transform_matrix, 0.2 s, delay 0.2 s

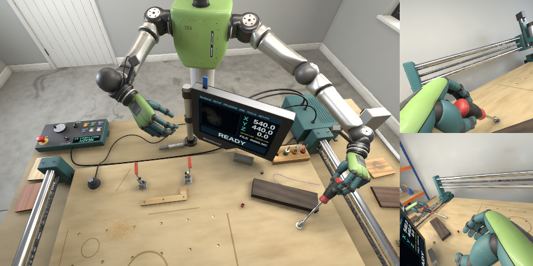R 652 2 387, -29 69 -66, 91 42 4, 41, tips 15 19 125, 21 75 125, 4 74 126, -12 75 122, -27 76 110. L 712 576 209, 54 -42 -73, -81 -1 -59, 23, tips 15 -26 124, 23 -64 125, 6 -64 125, -10 -43 56, -22 -42 51. Camera 1066 165 884, -60 -10 -79, -16 99 -1
right matrix: -0.305 0.908 -0.288 0.652 0.587 0.418 0.694 0.002 0.750 0.042 -0.660 0.387; gripper: 0.041; thumb: 0.015 0.019 0.125; index: 0.021 0.075 0.125; middle: 0.004 0.074 0.126; ring: -0.012 0.075 0.122; little: -0.027 0.076 0.110
left matrix: -0.245 -0.805 0.540 0.712 -0.907 -0.006 -0.421 0.576 0.342 -0.593 -0.729 0.209; gripper: 0.023; thumb: 0.015 -0.026 0.124; index: 0.023 -0.064 0.125; middle: 0.006 -0.064 0.125; ring: -0.010 -0.043 0.056; little: -0.022 -0.042 0.051

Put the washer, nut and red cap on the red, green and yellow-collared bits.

right middle: 0.004 0.075 0.125; little: -0.027 0.077 0.110
left matrix: -0.210 -0.785 0.582 0.698 -0.930 -0.022 -0.366 0.613 0.300 -0.619 -0.726 0.209; gripper: 0.008; thumb: 0.017 -0.048 0.117; index: 0.022 -0.054 0.122; middle: 0.006 -0.053 0.121; ring: -0.011 -0.043 0.056; little: -0.022 -0.042 0.050
